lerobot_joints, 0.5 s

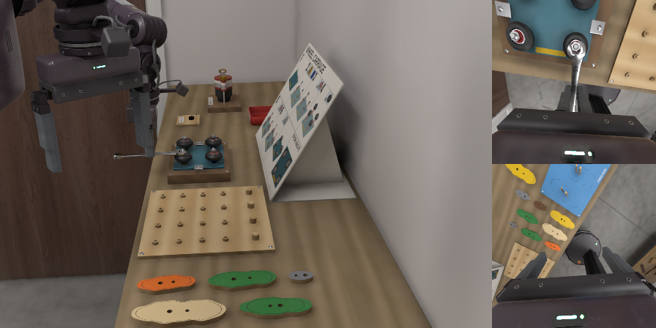R joints 157 54 -140 128 -77 33 -161, 374 -260 312, 0 0 -100, -74 -68 1, 110. L joints 84 90 -111 128 -68 -16 -45, 292 351 64, 0 0 -100, 17 -98 0, 12. Torso joints 829. Base. Camera 589 -914 571, -5 92 -39, 100 4 -2
{"right_j1.pos": 157.5, "right_j2.pos": 53.8, "right_j3.pos": -140.2, "right_j4.pos": 128.1, "right_j5.pos": -77.0, "right_j6.pos": 32.7, "right_j7.pos": -161.3, "right_grip.pos": 100, "left_j1.pos": 84.4, "left_j2.pos": 89.8, "left_j3.pos": -110.9, "left_j4.pos": 127.6, "left_j5.pos": -68.4, "left_j6.pos": -16.0, "left_j7.pos": -45.2, "left_grip.pos": 11, "t1.pos": 829.0, "forward.pos": 0.0, "left.pos": 0.0, "turn_left.pos": 0.0}

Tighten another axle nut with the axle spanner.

{"right_j1.pos": 157.6, "right_j2.pos": 53.8, "right_j3.pos": -140.1, "right_j4.pos": 128.1, "right_j5.pos": -77.0, "right_j6.pos": 32.8, "right_j7.pos": -161.2, "right_grip.pos": 100, "left_j1.pos": 92.0, "left_j2.pos": 99.6, "left_j3.pos": -113.4, "left_j4.pos": 128.1, "left_j5.pos": -73.0, "left_j6.pos": -13.3, "left_j7.pos": -53.7, "left_grip.pos": 0, "t1.pos": 828.7, "forward.pos": -0.1, "left.pos": 0.1, "turn_left.pos": 0.0}
